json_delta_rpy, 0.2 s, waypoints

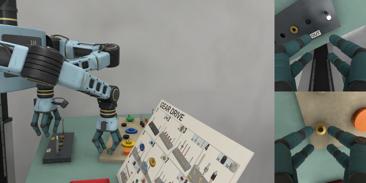R 415 78 40, 0 0 -100, 100 3 0, 22, tips 19 -19 131, 19 20 131, -19 20 131, -19 -20 131. L 195 8 109, 0 0 -100, 0 -100 0, 29, tips 19 22 131, 19 -23 131, -19 -22 131, -19 22 131. Base. Camera 740 -724 424, -25 95 -17, 97 26 3

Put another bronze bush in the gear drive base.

{"right": {"position": {"x": 0.4, "y": -0.3, "z": -3.6}, "rotation": {"roll": 0.1, "pitch": -0.2, "yaw": -0.5}, "grip": 0.13, "thumb": {"thumb_x": 0.0, "thumb_y": 5.0, "thumb_z": 0.0}, "index": {"index_x": 0.0, "index_y": -4.0, "index_z": 0.0}, "middle": {"middle_x": 0.0, "middle_y": -4.0, "middle_z": 0.0}, "ring": {"ring_x": 0.0, "ring_y": 5.0, "ring_z": 0.0}}, "left": {"position": {"x": 0.0, "y": 0.0, "z": -0.5}, "rotation": {"roll": -0.3, "pitch": 0.0, "yaw": 0.0}, "grip": 0.25, "thumb": {"thumb_x": 0.0, "thumb_y": -0.1, "thumb_z": 0.0}, "index": {"index_x": 0.0, "index_y": -0.1, "index_z": 0.0}, "middle": {"middle_x": 0.0, "middle_y": -0.4, "middle_z": 0.1}, "ring": {"ring_x": 0.0, "ring_y": 0.4, "ring_z": -0.4}}}
